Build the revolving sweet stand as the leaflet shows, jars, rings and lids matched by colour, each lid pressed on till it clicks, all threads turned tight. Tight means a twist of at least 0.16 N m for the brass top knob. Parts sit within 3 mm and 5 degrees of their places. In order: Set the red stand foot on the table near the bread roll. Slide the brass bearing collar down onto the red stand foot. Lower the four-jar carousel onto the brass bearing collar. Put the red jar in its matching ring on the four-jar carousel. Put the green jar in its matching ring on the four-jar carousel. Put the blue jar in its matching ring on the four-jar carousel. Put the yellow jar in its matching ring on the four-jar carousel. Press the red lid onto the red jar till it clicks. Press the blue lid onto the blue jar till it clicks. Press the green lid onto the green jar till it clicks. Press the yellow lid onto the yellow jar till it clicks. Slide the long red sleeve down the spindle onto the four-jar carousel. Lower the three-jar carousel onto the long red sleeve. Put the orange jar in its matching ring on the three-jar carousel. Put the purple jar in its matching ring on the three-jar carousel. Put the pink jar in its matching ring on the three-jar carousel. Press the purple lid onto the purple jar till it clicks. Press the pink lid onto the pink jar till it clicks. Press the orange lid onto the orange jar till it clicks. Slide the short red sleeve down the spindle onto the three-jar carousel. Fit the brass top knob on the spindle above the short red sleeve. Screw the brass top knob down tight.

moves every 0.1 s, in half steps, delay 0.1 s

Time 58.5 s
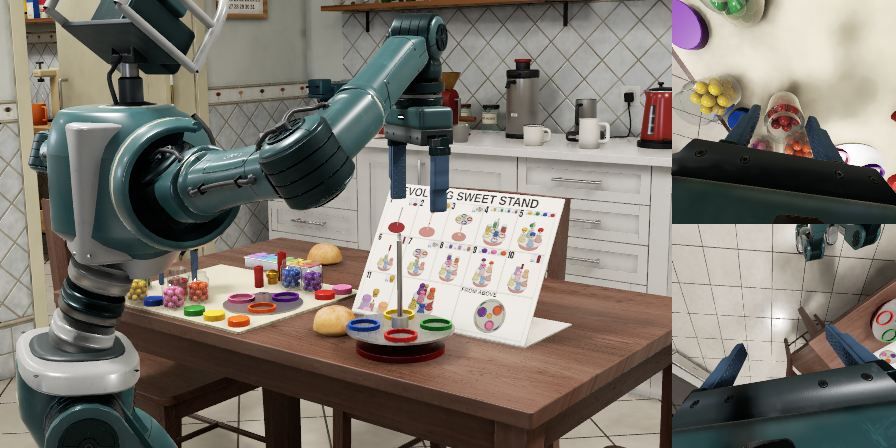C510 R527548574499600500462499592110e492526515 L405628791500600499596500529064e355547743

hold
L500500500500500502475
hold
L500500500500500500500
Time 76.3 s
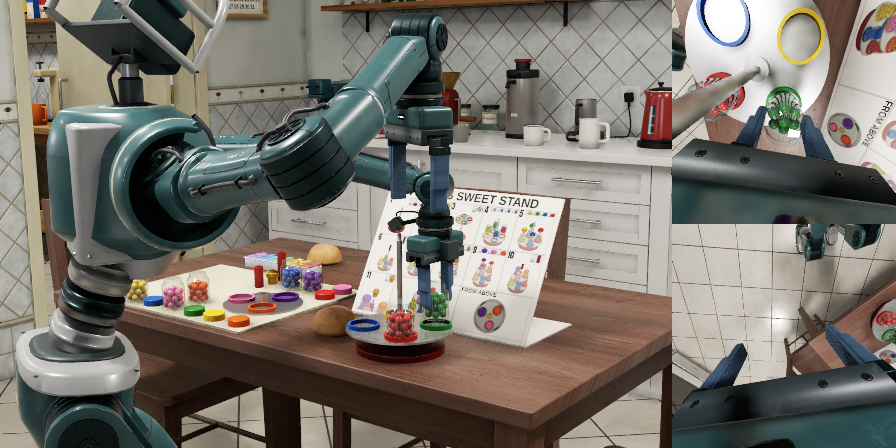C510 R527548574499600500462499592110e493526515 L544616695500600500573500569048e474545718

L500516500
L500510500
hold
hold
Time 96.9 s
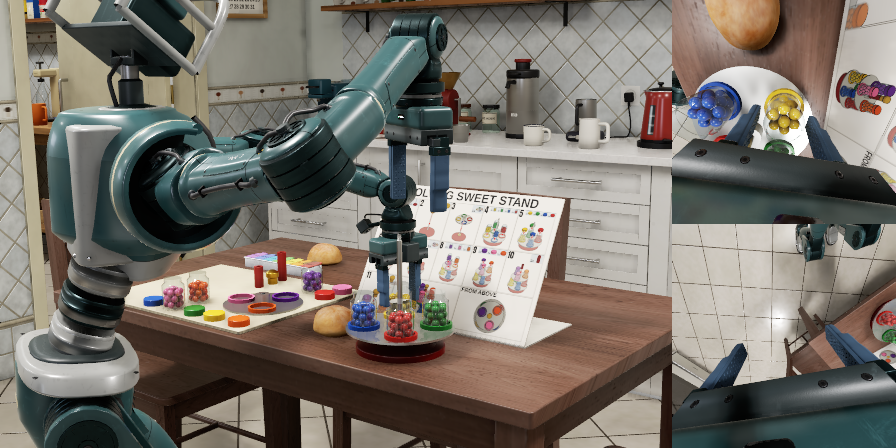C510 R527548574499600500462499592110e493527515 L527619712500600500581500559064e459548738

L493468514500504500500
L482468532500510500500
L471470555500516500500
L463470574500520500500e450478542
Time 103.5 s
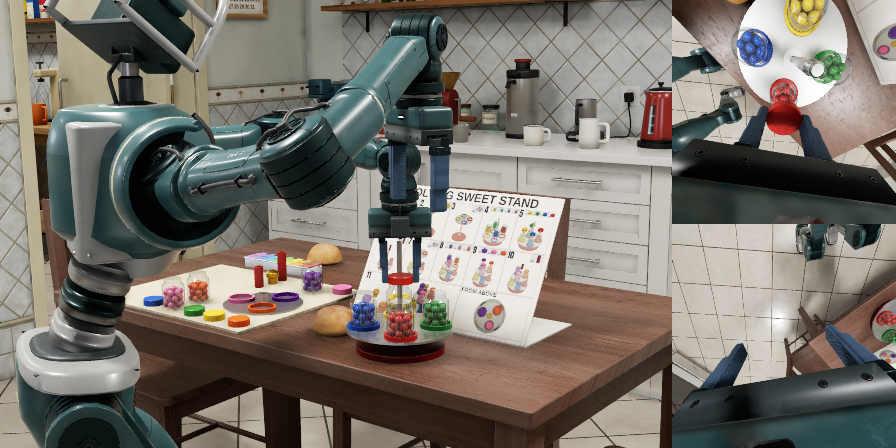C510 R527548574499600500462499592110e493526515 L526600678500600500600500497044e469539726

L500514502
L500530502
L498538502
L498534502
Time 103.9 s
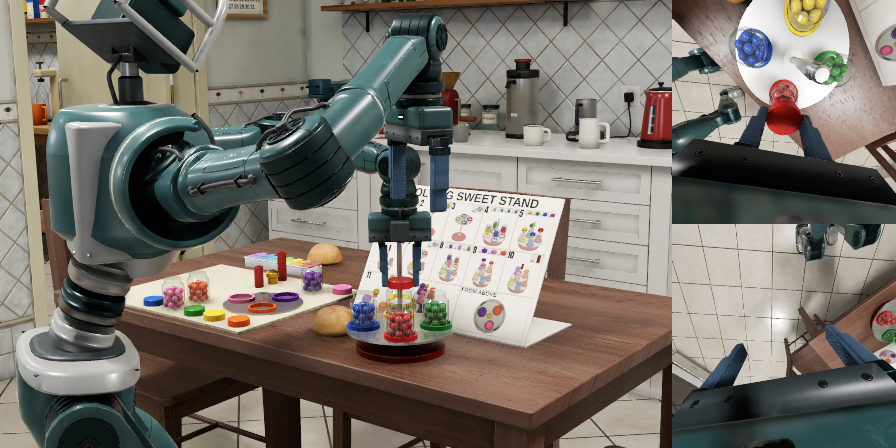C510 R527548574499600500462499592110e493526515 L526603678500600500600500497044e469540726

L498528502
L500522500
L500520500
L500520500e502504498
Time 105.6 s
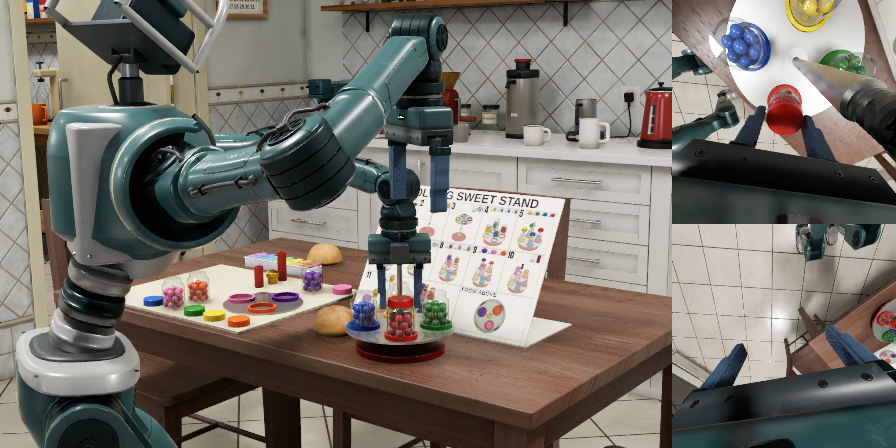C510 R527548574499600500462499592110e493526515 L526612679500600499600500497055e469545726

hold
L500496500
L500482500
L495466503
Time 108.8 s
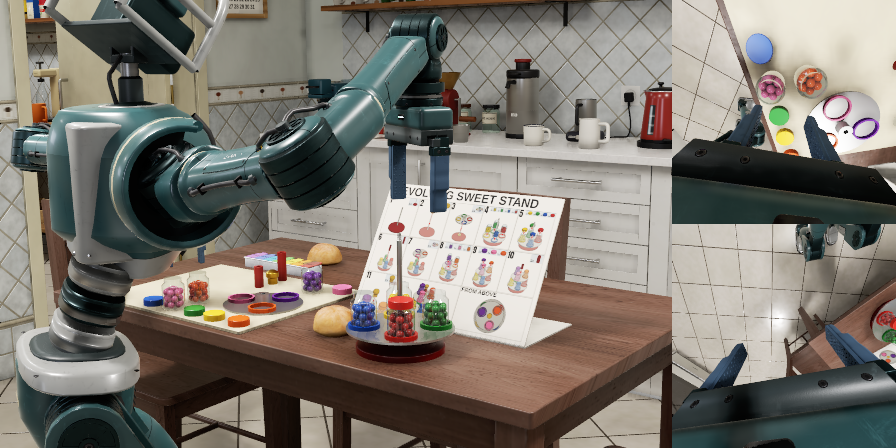C510 R527548574499600500462499592110e493526515 L412612768500600499591500542059e348543736

L419546542502490502500e475502471
L429550534
L454544522500498500500
L476536511
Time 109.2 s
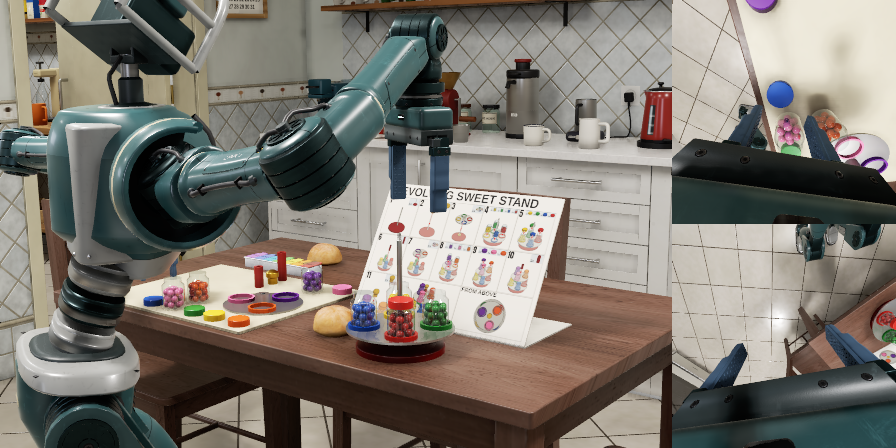C510 R527548574499600500462499592110e493526515 L396621776500600500588500547059e343544730

L491520504
hold
hold
L500514500
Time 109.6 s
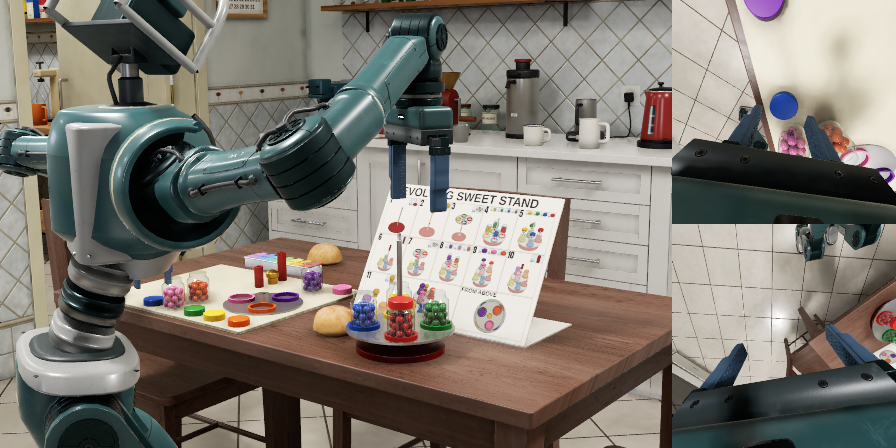C510 R527548574499600500462499592110e493526515 L394625777500600500588500547059e343544730

L500528500
L500536500
L500536502e508512509
L500530502
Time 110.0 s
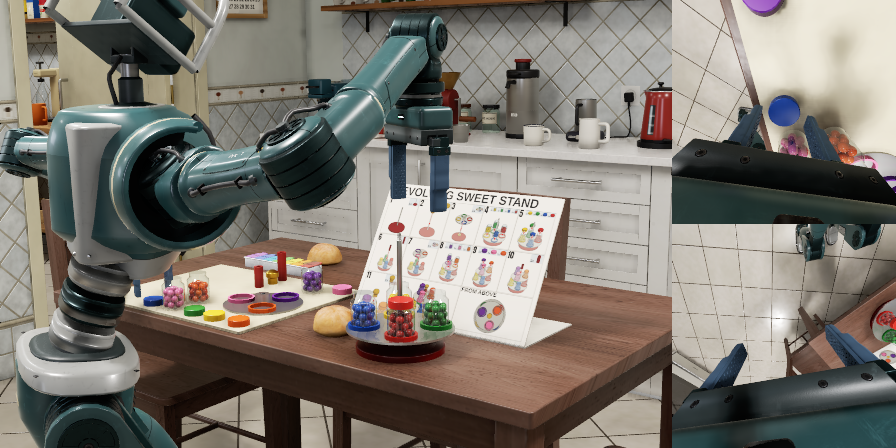C510 R527548574499600500462499592110e493526515 L394631777500600500588500547059e344545731

L500522500
L500512500
hold
L500500500
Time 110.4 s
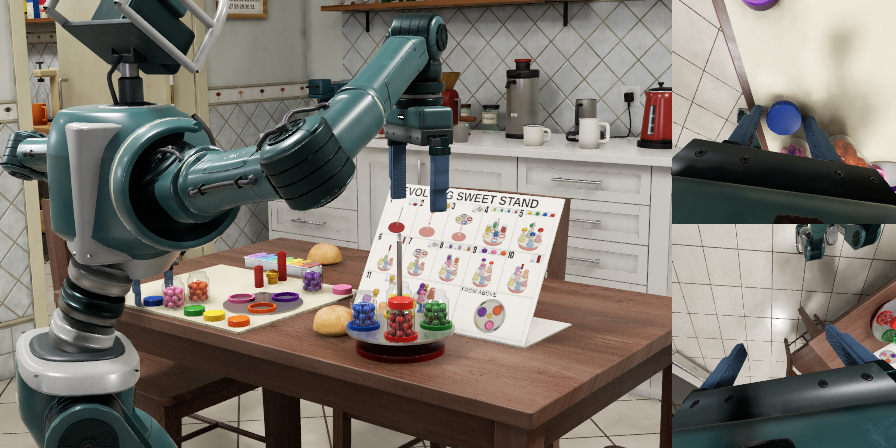C510 R527548574499600500462499592110e493526515 L394635777500600500588500547059e345546732

L500500500500500500475
hold
hold
hold
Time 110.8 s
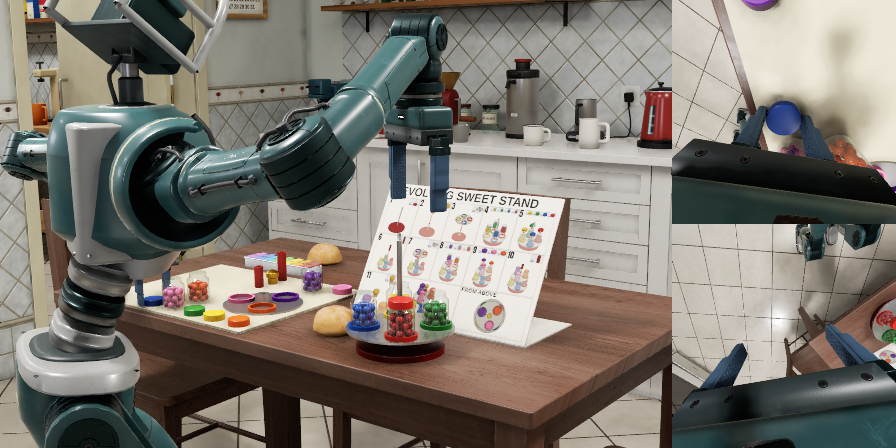C510 R527548574499600500462499592110e493526515 L394635777500600500588500547046e345546732

hold
hold
L500496500
L500480500
L500460498
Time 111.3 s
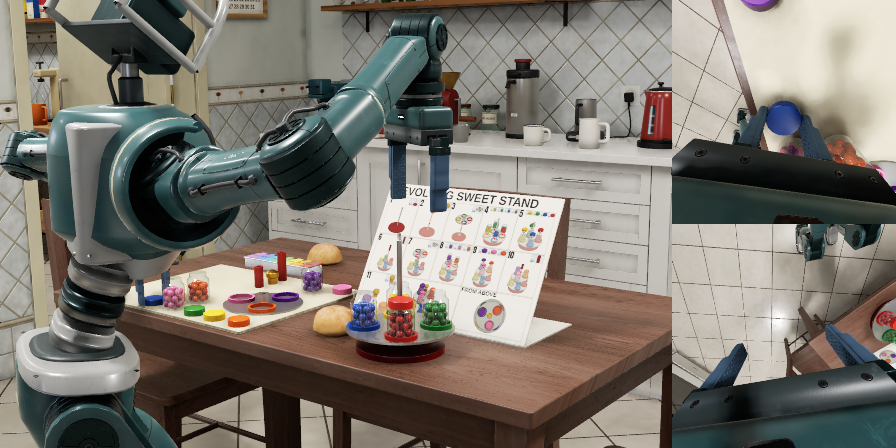C510 R527548574499600500462499592110e493526515 L394634778500600500588500547045e345546732

L502434498
L504418499e486490483
L511424496500498500500e489492486
L522440489e497494497
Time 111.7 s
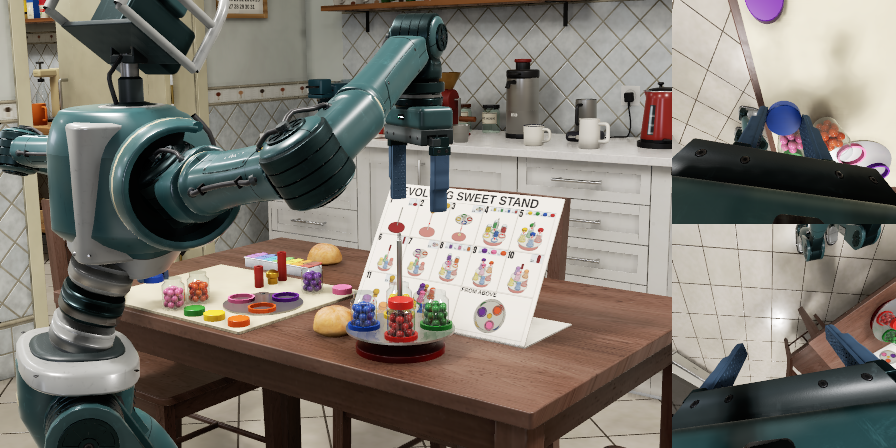C510 R527548574499600500462499592110e493526515 L394620777500600500588500547045e342544729

L542464479500496500500e508498510
L564482464500496500500e517502521
L580492452500494500500e525500531
L586494443498494500500e533504538
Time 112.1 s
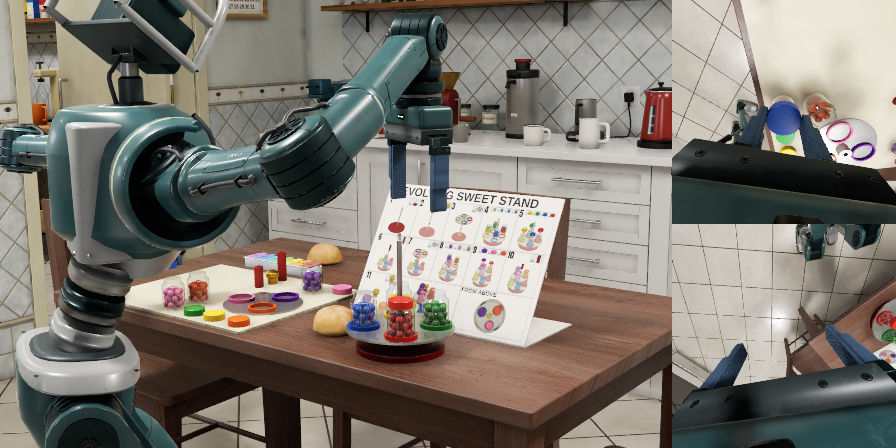C510 R527548574500600500462499592110e493526515 L405613772500600500587500550045e343543730

L589494438498492500500
L591492437500492498500
L591490437500494498500
L589486438500494498500
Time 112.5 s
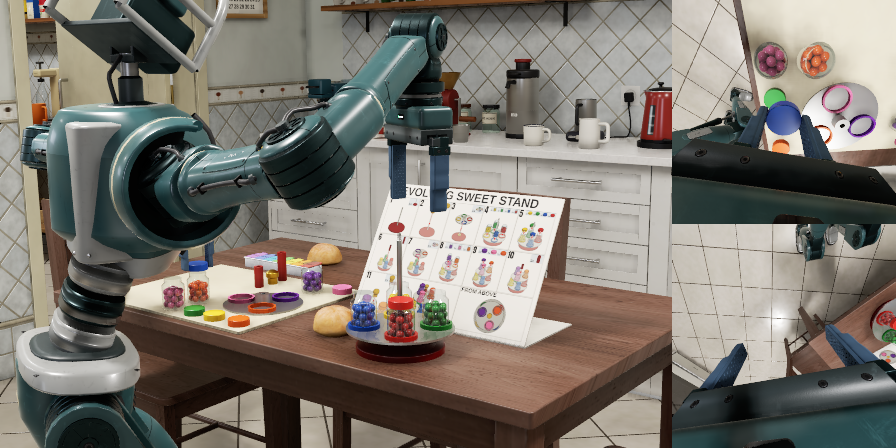C510 R527548574499600500462499592110e493526515 L424611759500600500584500554045e351543740

L589484436498492500500
L586484434498492500500
L587484436500492498500
L587482436500492498500
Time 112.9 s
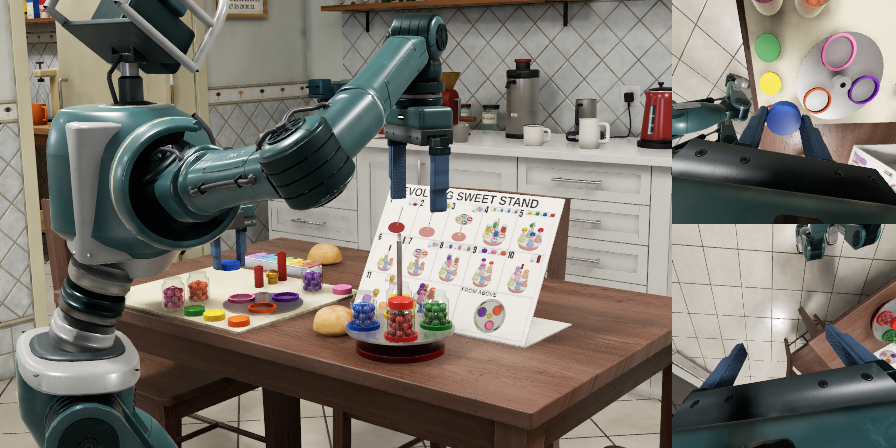C510 R527548574499600500462499592110e493526515 L443608745500600500581500559045e367542751

L587482436498492500500
L586482434498494500500
Re500500500 L586482434500494500500e617484520
L586482434500492498500e619478509
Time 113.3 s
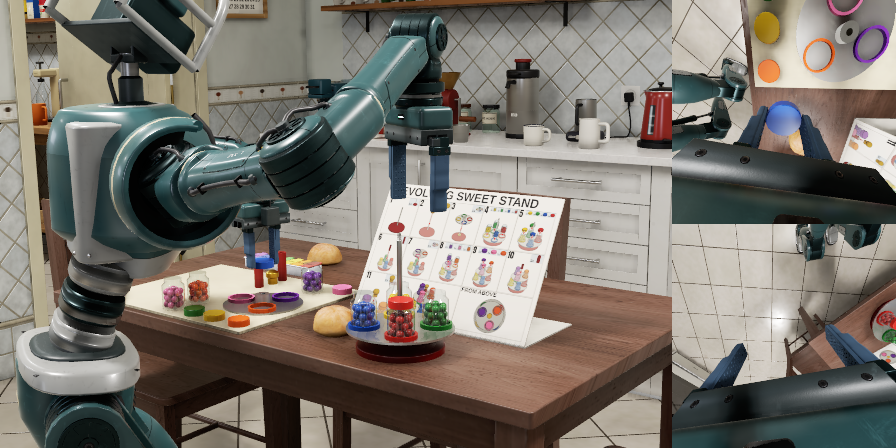C510 R527548574499600500462499592110e493526515 L461604732499600500578501563045e390541759

L587482436500492498500e618480499
L586486434498492500500
L586488434498494500500
L586488434500494498500
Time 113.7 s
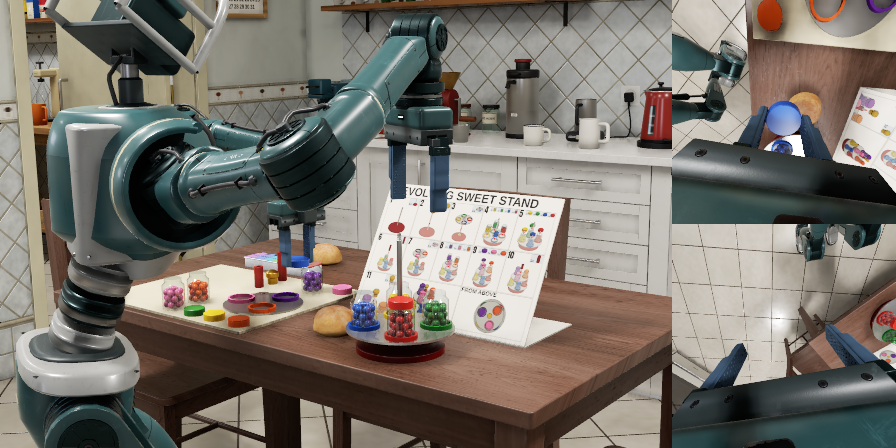C510 R527548574499600500462499592110e493526515 L480601718499600500574501567045e416537760

L586492432
L586494434
L581500438
L573502441e580496452
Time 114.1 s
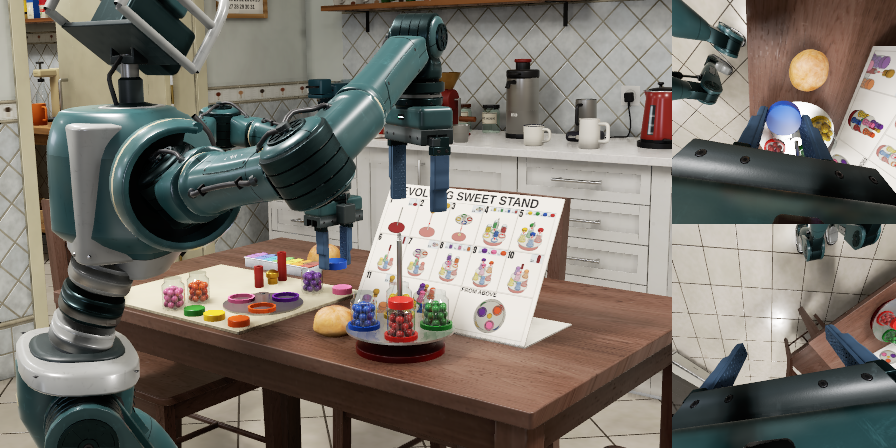C510 R527548574499600500462499592110e493526515 L499599704500600500573500569045e439536752

L554506456
L537506474
L518504488
L505500497
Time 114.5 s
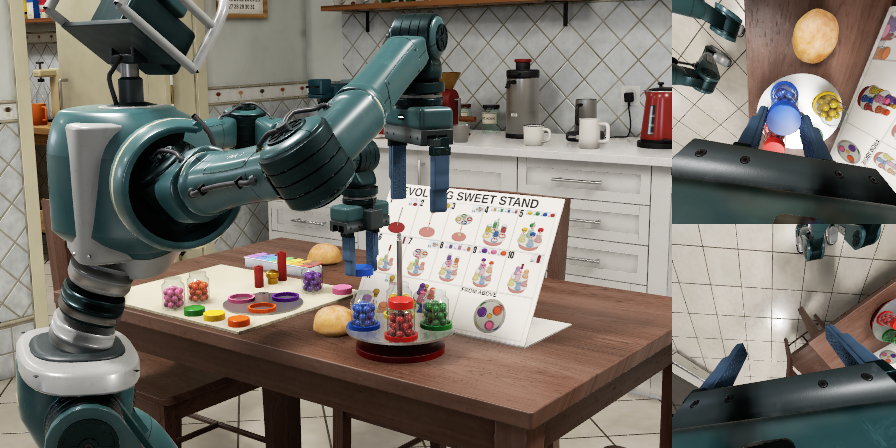C510 R527548574499600500462499592110e493526515 L509600696500600500573500569045e452536744

L500500500
hold
L500502500
L500516502
L500530502
L500536500
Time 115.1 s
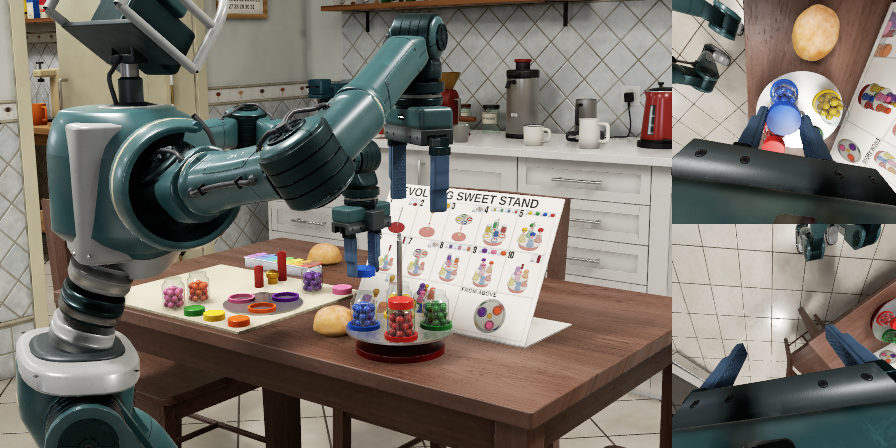C510 R527548574499600500462499592110e493526515 L510601696500600500573500569045e453537744

L500534500
L500528500
L500522500
L500518500
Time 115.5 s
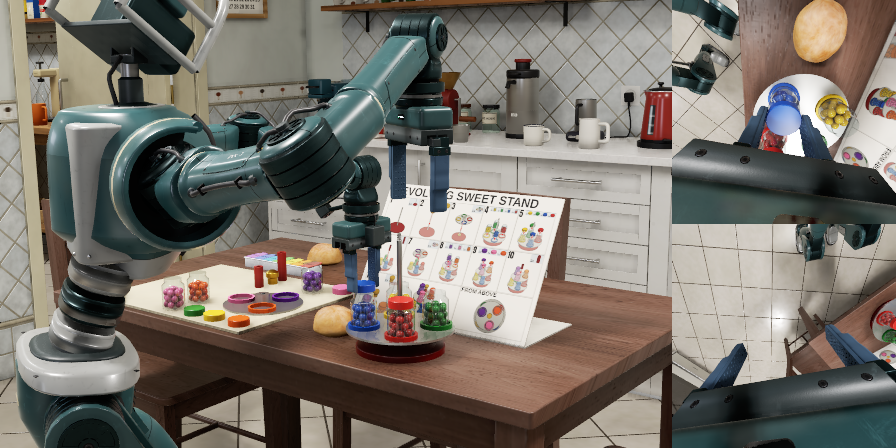C510 R527548574499600500462499592110e493526515 L510609696500600500573500569045e453540743

L500520500
L500520500
L500522500
L500526502
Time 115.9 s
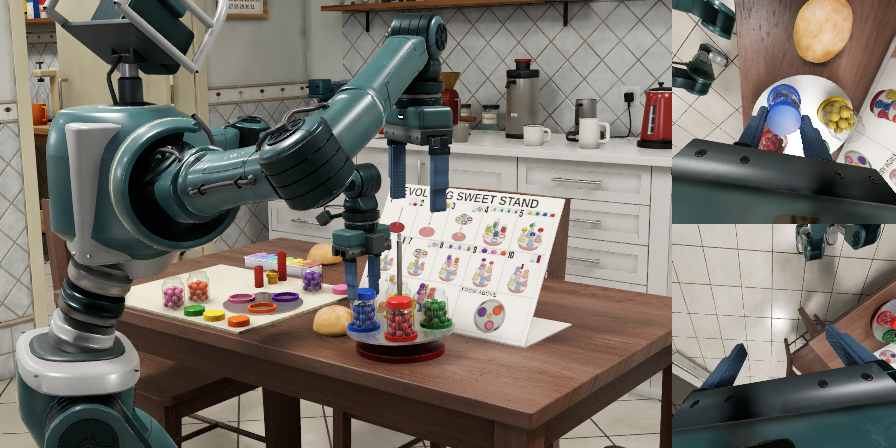C510 R527548574500600500462499592110e493526515 L510612696500600500573500569045e454542743

L498532500
L498532500
L500530502
hold
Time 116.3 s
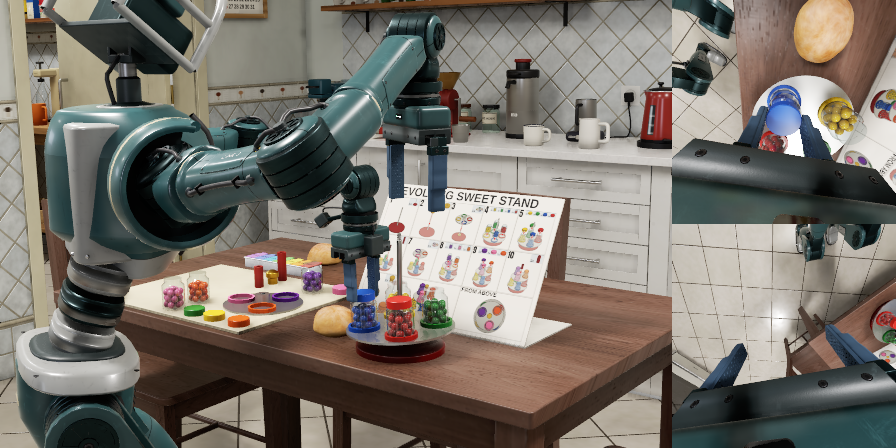C510 R526548573500600501462499592110e493526515 L509612696501600500573499569045e453543743

hold
L502520502
L502512502
L502504502e503494497
L500498502500500500514
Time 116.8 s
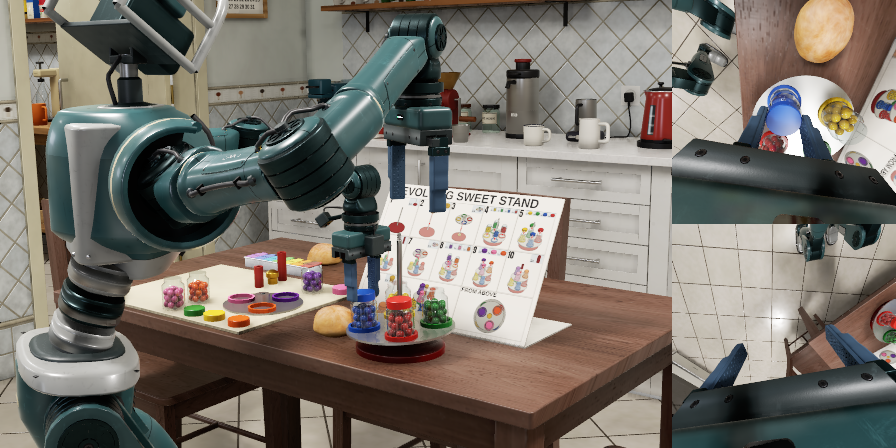C510 R527548573499600500462499592110e493526515 L510612696500600500573500569045e454543743

L500496502500500500500
hold
hold
L500496500
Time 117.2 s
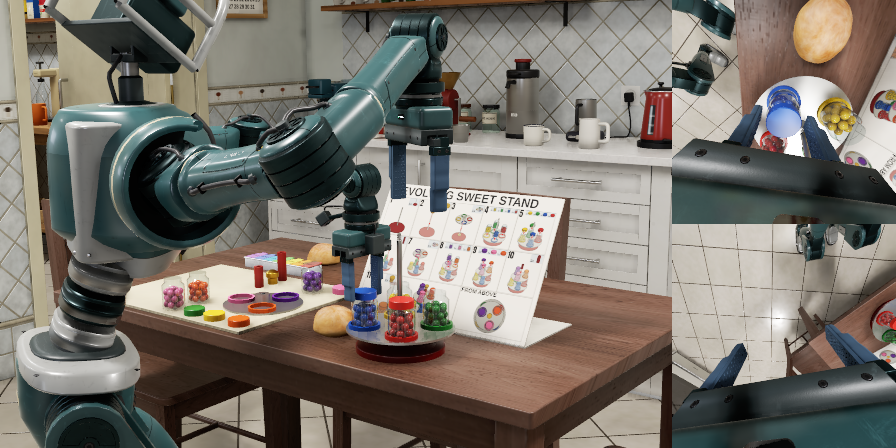C510 R527548574499600500462499592110e493526515 L510612696500600500573500569059e454541743

L500484500
L495472503
L477468515
L455472530
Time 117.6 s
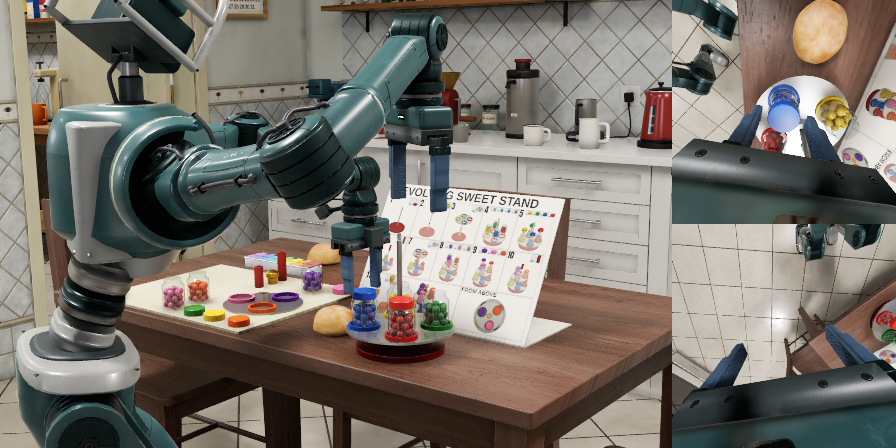C510 R527548574499600500462499592110e493526515 L509608697500600500573500568059e453540744

L436476544
L420478554
L413480560
L411486560e396492541
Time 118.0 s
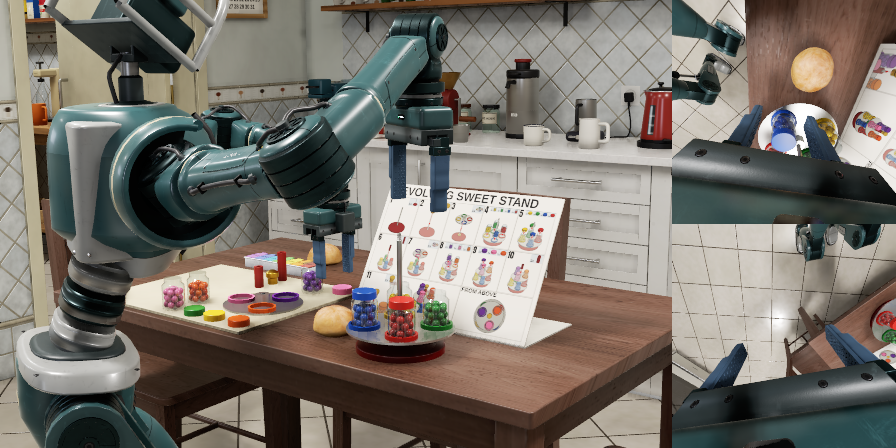C510 R527548574499600500462499592110e492526515 L494602707501600500573500569059e439537752

L411494560e391494534
L411498560
L409502561
L409506561
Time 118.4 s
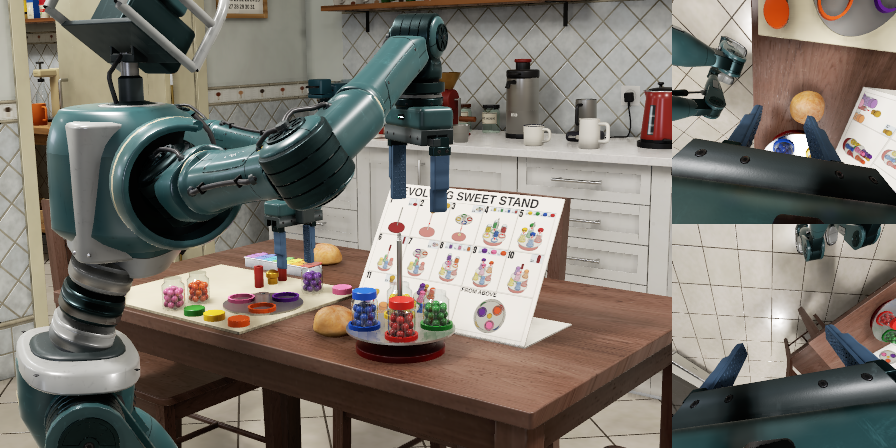C510 R527548574499600500462499592110e492526515 L475601719501600500573500568059e415537760

L411512560
L411518560
L411522560
L413526560
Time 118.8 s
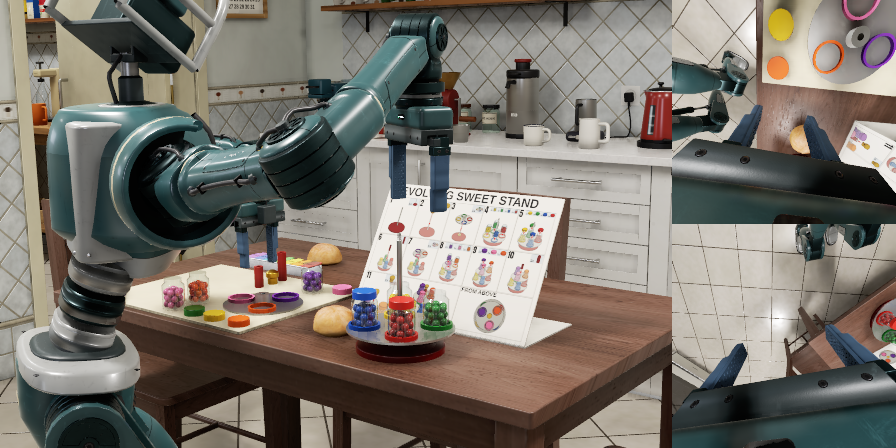C510 R527548574499600500462499592110e492526515 L455604732501600500573500568059e389540759

L415532559
L417538559e404512451
L418542558e418512450
L422548554
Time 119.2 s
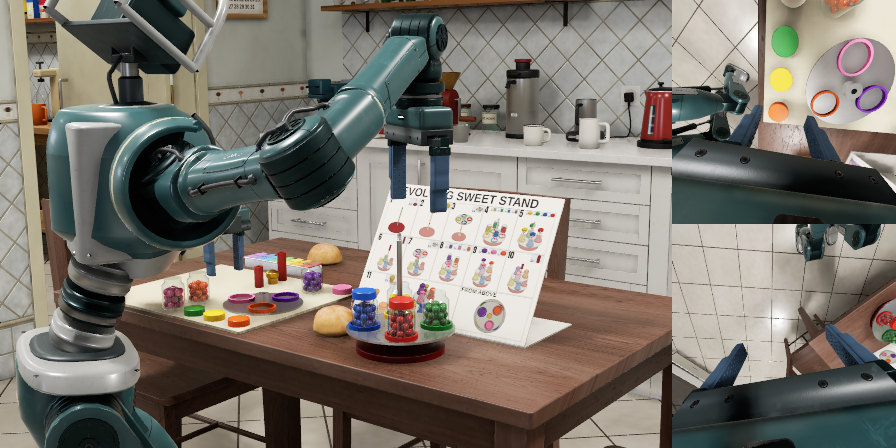C510 R527548574499600500462499592110e493526515 L437611744500600499573500569059e365542750

L429552550
L438554544502500502500
L456544532
L471532518
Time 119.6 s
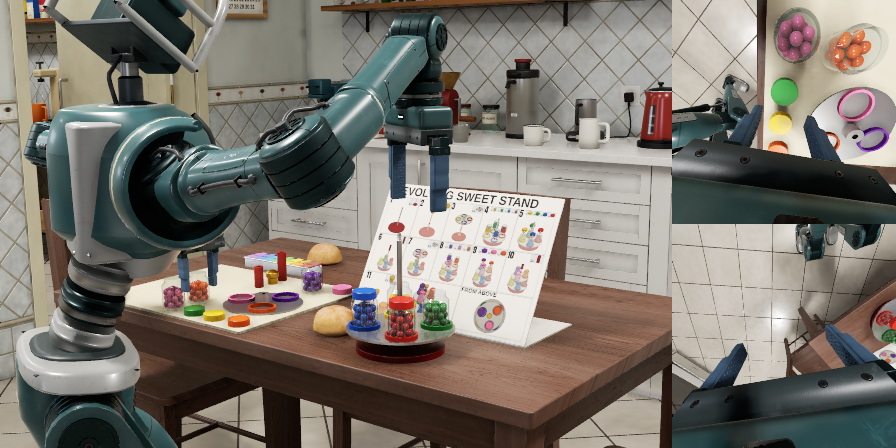C510 R527548574499600500462499592110e493526515 L422622754500600500573500569059e354542742

L486516509
L497506503
hold
hold
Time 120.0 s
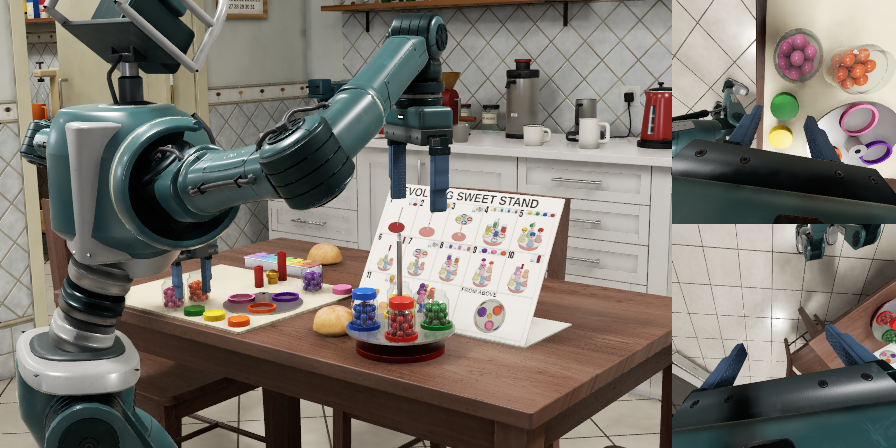C510 R527548574499600500462499592110e493526515 L420625756500600500573500569059e352542740

L502514500e502510502
L502528500e510508508
L502536500
L500536500
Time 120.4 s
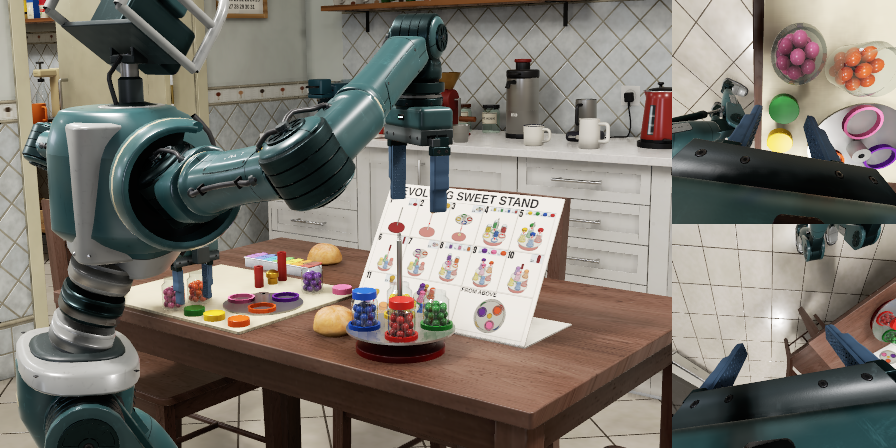C510 R527548574499600500462499592110e493526515 L420629756500600500573500569059e353543741

L500530500
L500522500
L500512498
hold
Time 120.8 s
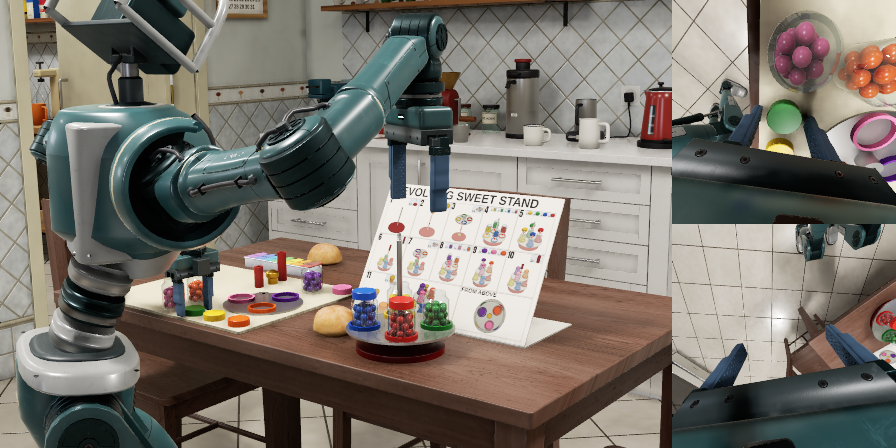C510 R527548574499600500462499592110e493526515 L420635756500600500573500569059e356542744

L500500500
L500500500500500500475
hold
hold
hold
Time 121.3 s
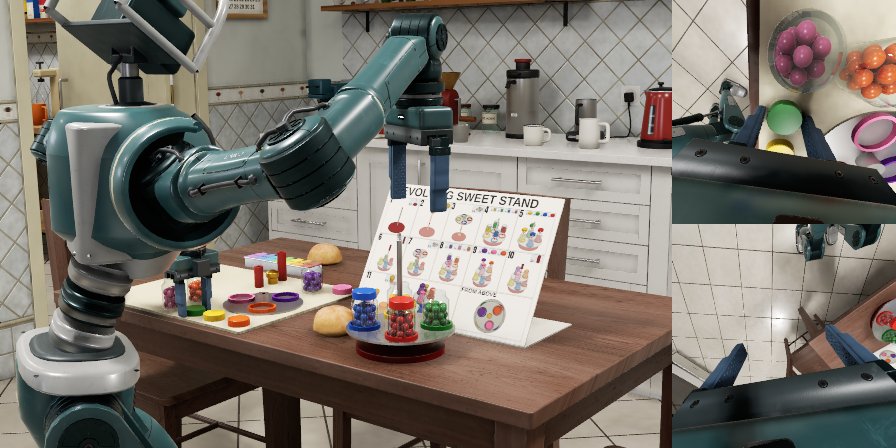C510 R527548574499600500462499592110e493526515 L420635756500600500573500569046e357542744

L500496500
L503482497
L511466494
L534458478
